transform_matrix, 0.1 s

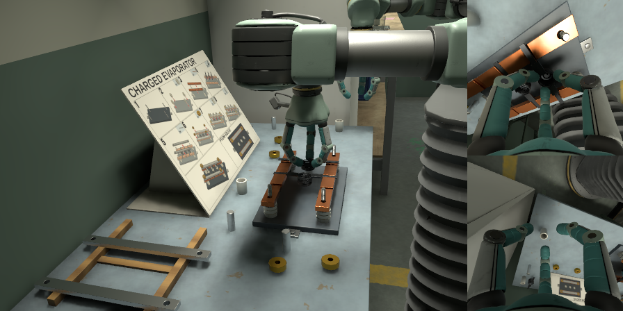R 450 -257 962, 0 0 -100, -12 99 0, 44, tips 0 -30 147, 26 15 146, -26 15 146. L 431 125 913, -1 0 -100, 29 -96 0, 25, tips 0 24 146, 17 -9 145, -16 -9 145. Base. Camera 77 886 1289, 54 -74 -39, -82 -56 -8
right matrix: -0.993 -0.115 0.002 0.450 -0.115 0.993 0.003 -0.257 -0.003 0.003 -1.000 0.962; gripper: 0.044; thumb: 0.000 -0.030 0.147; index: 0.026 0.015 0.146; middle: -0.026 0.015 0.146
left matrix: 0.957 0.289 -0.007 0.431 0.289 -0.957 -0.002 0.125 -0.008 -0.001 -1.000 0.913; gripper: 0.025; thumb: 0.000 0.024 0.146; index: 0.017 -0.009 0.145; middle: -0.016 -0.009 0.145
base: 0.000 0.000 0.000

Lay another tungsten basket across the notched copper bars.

right thumb: 0.000 -0.030 0.146; index: 0.026 0.015 0.147; middle: -0.026 0.015 0.147
left matrix: 0.955 0.297 0.000 0.430 0.297 -0.955 -0.005 0.125 -0.002 0.004 -1.000 0.909; gripper: 0.010; thumb: 0.000 0.003 0.136; index: 0.008 0.005 0.138; middle: -0.006 0.005 0.138
